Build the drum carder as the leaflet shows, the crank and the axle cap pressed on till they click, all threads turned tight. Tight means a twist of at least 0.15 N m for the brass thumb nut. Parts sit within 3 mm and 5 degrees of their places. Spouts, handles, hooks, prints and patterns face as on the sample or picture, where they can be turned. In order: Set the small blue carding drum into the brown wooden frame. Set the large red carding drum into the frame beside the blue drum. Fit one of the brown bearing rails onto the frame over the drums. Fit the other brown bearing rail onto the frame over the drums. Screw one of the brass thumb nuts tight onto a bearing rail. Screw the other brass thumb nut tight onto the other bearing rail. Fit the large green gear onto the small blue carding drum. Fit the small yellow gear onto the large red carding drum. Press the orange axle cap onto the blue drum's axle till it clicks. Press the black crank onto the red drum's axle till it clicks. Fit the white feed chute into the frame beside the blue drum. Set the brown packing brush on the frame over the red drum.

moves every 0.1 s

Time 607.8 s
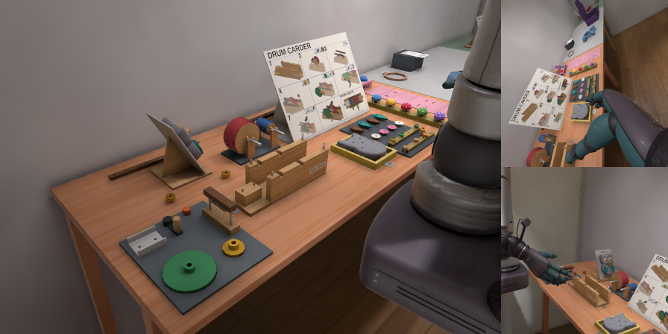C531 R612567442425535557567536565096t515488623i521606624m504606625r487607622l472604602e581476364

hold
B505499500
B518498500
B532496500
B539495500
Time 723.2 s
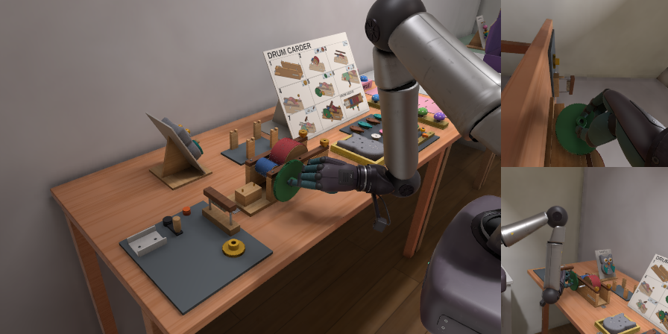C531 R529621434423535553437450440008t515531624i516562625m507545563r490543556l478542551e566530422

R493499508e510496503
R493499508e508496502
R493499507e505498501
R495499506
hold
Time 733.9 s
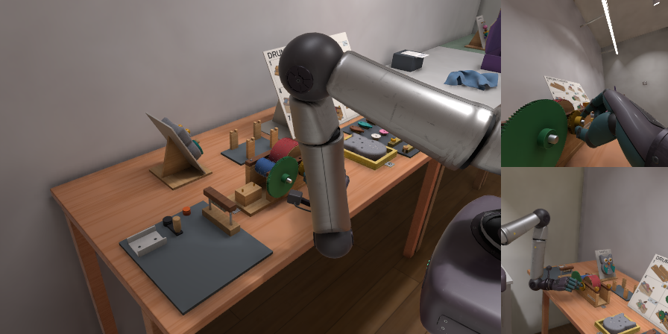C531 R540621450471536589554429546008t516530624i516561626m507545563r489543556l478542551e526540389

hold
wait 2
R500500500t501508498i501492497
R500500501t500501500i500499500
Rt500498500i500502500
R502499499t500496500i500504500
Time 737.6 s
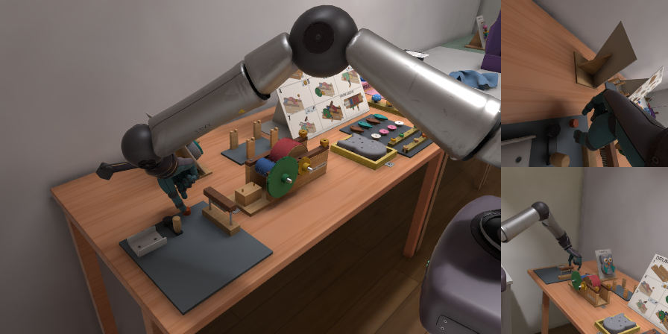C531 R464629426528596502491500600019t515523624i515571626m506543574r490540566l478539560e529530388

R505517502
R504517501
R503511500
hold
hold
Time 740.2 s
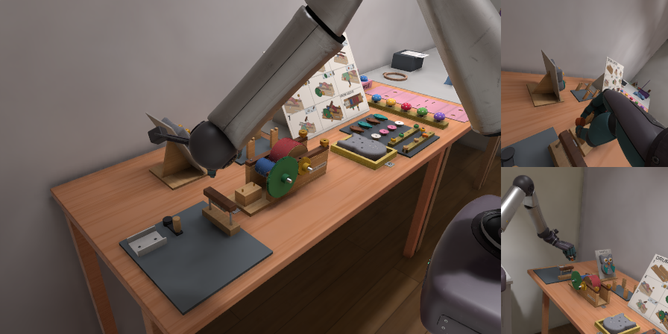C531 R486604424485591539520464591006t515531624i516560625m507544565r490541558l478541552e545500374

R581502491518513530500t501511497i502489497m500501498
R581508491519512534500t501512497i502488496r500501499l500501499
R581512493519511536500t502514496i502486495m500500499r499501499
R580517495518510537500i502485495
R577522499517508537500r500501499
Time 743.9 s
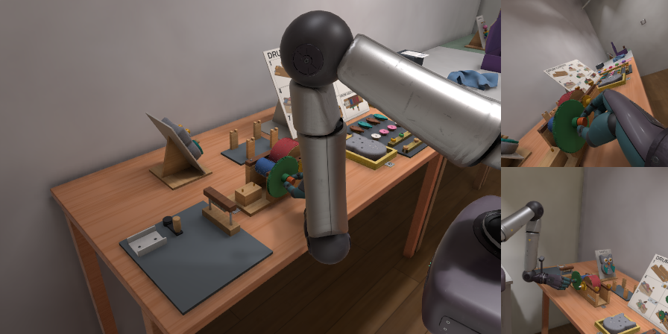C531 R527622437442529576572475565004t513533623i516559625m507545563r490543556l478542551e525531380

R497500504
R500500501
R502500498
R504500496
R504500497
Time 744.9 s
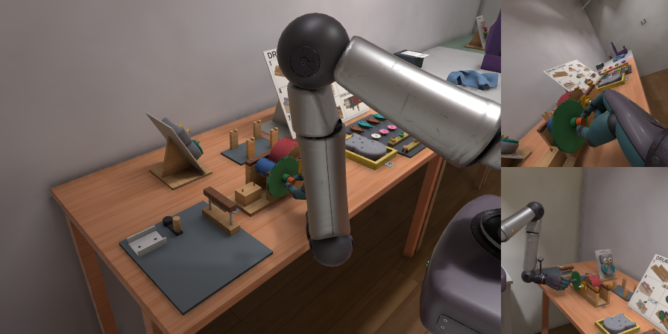C531 R528622436441528576572475565005t514532624i516559625m507546561r490544555l478542550e524532379

Rt504531486i506470485m500500501
Rt502516495i503484494
Rt500499500i499500500m500500499
Rt500498500i499502500m500500499
Rt500496500i499504500
R504499496t500491500i500509500m500499503r500498502l500499501
R510498490i500509500m500499504r500499503l500499503
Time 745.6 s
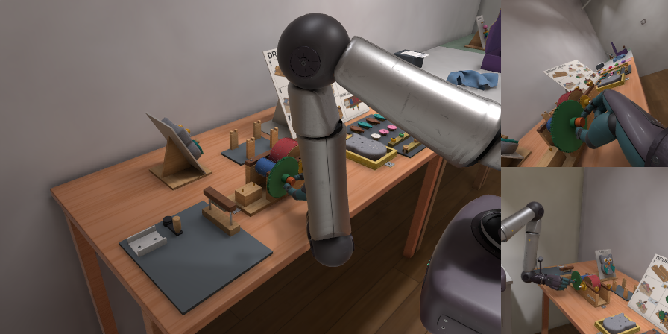C531 R528622435442528576572474565013t514527624i515565625m507545562r490543555l478542550e524532379

R515490482500499495500t500496500i500506500m499499508r500499505l501498506
R518475475500496488500m499499509r500497505l501499504
R507464472499491478500r500498506l501498504
R487461475499486469500m500499503l501498503
R466468482498482463500m500500502r500501503
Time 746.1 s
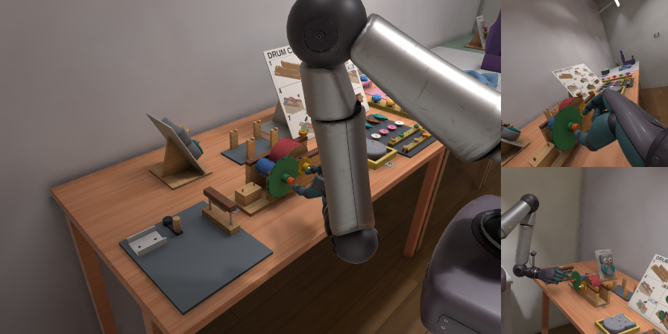C531 R531613425443542571559461571019t514523624i515571625m506543572r490540564l479539557e528520372

R453477489498478461500r500500502l500500502
R449485494497475461500
R448489498496472463500
R449492500495469465500l500501501
R450494501495467468500
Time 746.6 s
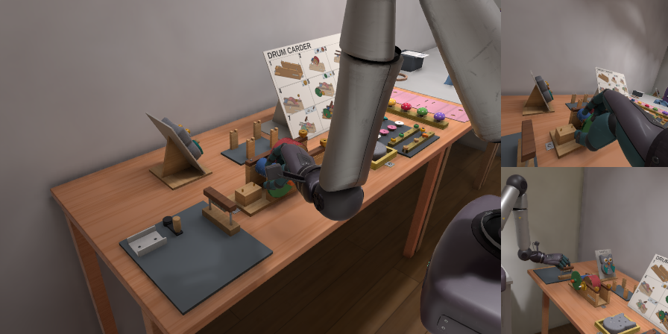C531 R510607422453574548503447585019t514523624i515571625m506543574r490540566l479539559e543499363

R449495502497463473500
R448497502501460480500
R447499502502457487500
R446502502501455490500
R450504502498458490500e516506548
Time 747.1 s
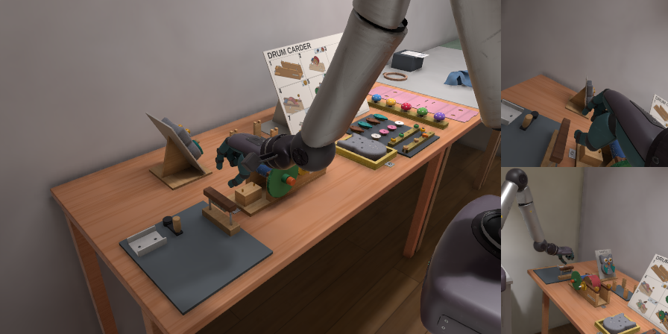C531 R487607421458588522441454567019t514523624i515571625m506543574r490540566l478539560e552494370

R458504502494464489500e524508556
R466504502492470488500e534512566
R472503502491475489500e538517570
R479502504492482491500e537523567
R485504501492486492500e538532568
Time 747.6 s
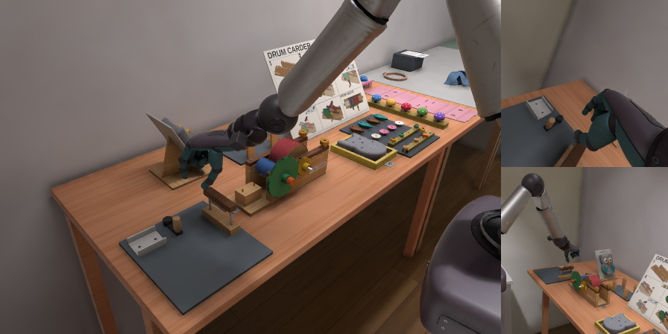C531 R473609420468595498412471538019t514523624i515571625m506543574r490540566l478539560e564499395

R487504501493489493500
R487504501494490494500
R487498506495492496500
R488496507494492496500
R483500505491487494500
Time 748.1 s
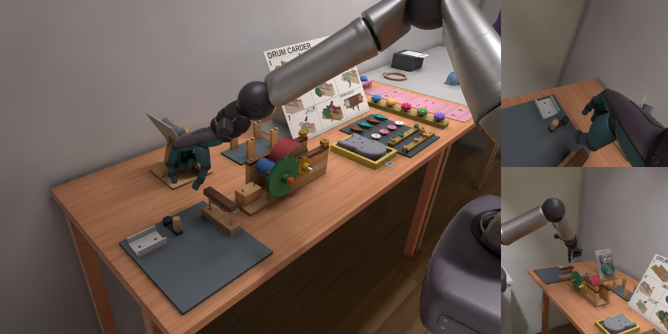C531 R467611421480597485404484525019t514523624i515571625m506543574r490540566l478539560e581523425

R475509501486480490500e488594531
R470518499482475489500
R471530495479471491500
R478538493480472494500
R488539493484478497500
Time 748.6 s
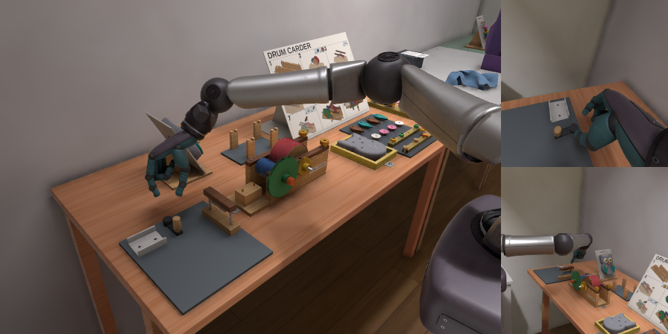C531 R456619420503591459400500493019t514523624i515571625m506543574r490540566l478539560e568561431

R496531494490486499500
R500518497495493500500
hold
R501502500
hold
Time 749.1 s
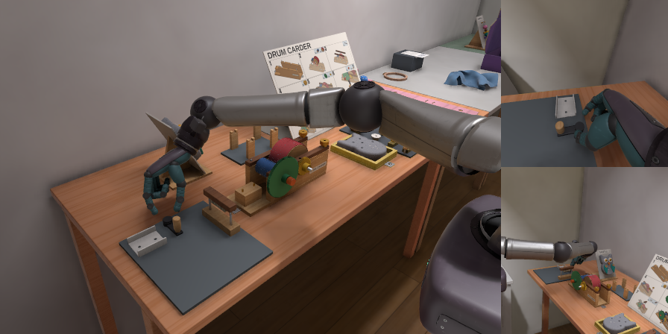C531 R455627419509587451402499480019t514523624i515571625m506543574r490540566l478539560e560571427

hold
R501500499
R502505499
R502511498
R502516498
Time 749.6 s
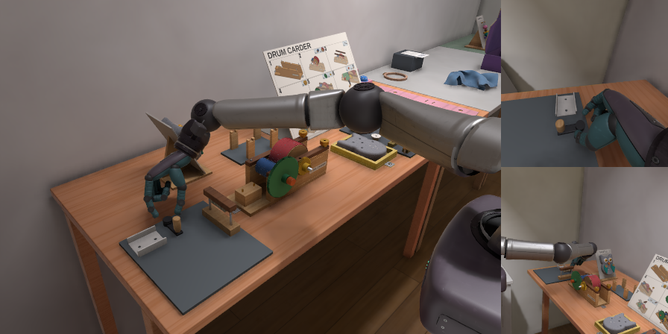C531 R455630418509587451402500481019t514523624i515571625m506543574r490540566l478539560e561572427

R502516497
R502511498
R501506498
hold
hold
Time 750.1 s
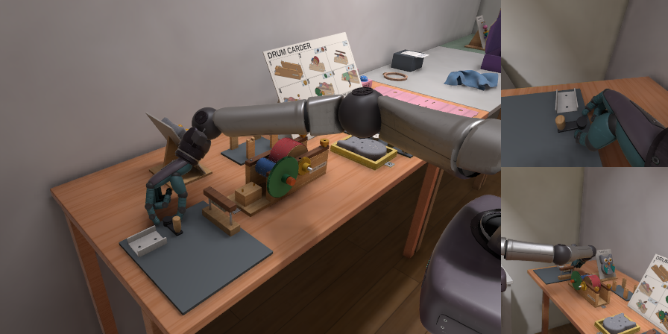C531 R455634418509587451402500481019t514523624i515571625m506543574r490540566l478539560e560574427

R501499500
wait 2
Re496488499
Re492480499
Re489471497
Re487472494
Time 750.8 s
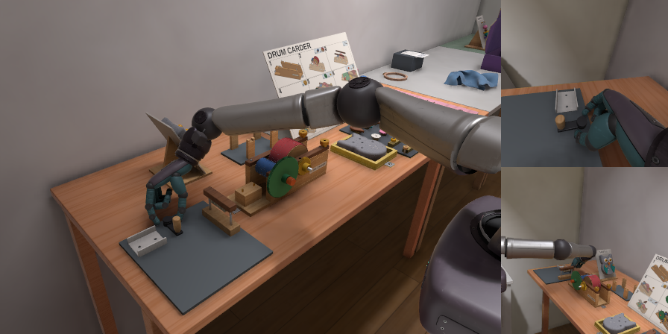C531 R455634418510587451402500480019t514523624i515571625m506543574r490540566l478539560e559569426

Re486472492
Re487476492
Re480466488
Re478465486
R501498500500500500500e482475486
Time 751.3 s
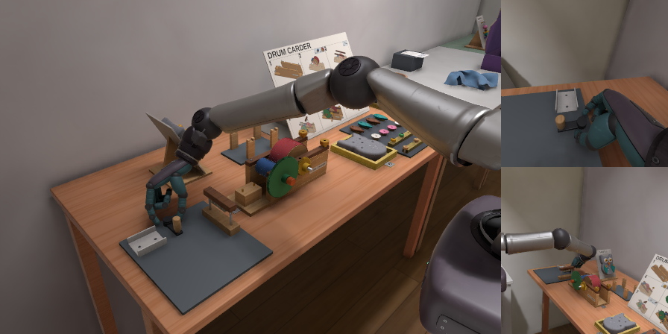C531 R455634418510587451402500480019t514523624i515571625m506543574r490540566l478539560e554557423

Re484480486
Ri500499500e482483485
Rt501504500i500495500
R501500499e491494492
Ri500495500
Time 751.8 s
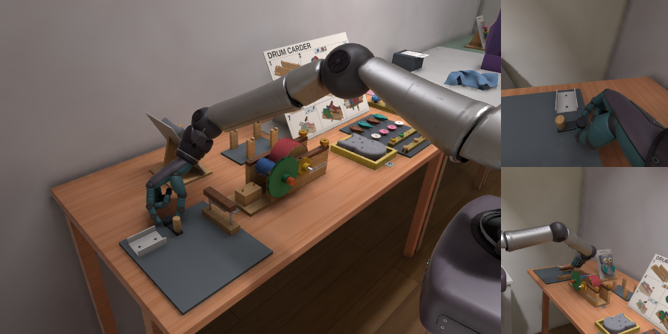C531 R455634418510587451402500480015t515526624i515568625m506543574r490540566l478539560e548550418

Rt500503500i500495500
R501499500i500495500
Rt500503500i500495500m500500501
Rt500503500i500494500
Rt500504499i500495498
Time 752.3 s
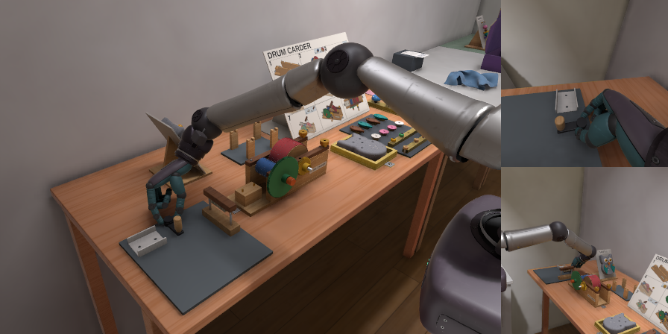C531 R455634418510587451402500480010t515528624i515562626m506543574r490540566l478539560e547550418

Rt501510497i502490496m500500497r500500498l500500498
Rt502517495i503485494r500500497l501500497
R501495500m500500497
R501487499t501517495i502485495m500500497r500500497l501501497
R502473499502500502500m500500497r500500497
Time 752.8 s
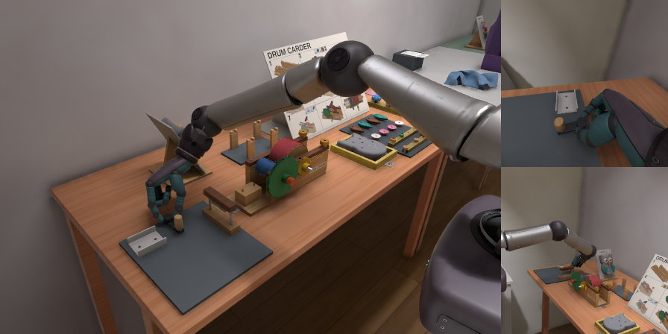C531 R455632418510587451402500480008t515529624i516561625m506544570r490540562l479540556e548549418

R504458499505500505500m500500497r500500497l500500498
R513445500509500511500m500500497r500500497l500500498
R524438501514501516500
R541442503518501521500t503516495m500500497r500501498l500501498
R556453504521501523500
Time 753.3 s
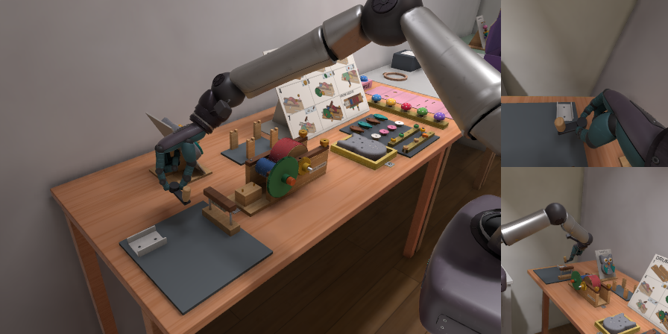C531 R463610419491594468403484480008t515530624i516561625m506544566r491541558l479541553e563527420

R569469505523501524500m500500497r499501498l500501498
R576482504523501524500
R578491505523500522500
R578497506521499519500m500501499r500502499
R578501508521499516500
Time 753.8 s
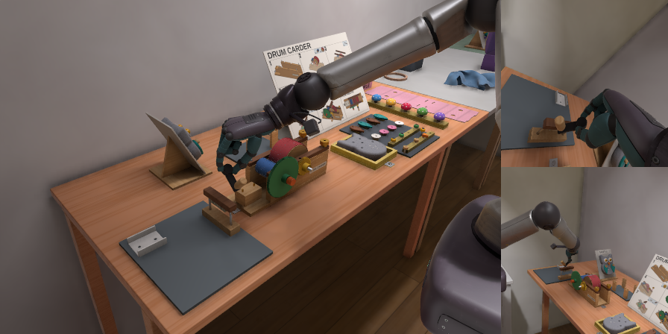C531 R494604423460592499412462471008t516530624i516561625m506544563r490542556l478541551e609522426

R577505508520499515500
R577508509520499516500
R577510509521500518500
R576512511522500519500
R575513512523501519500
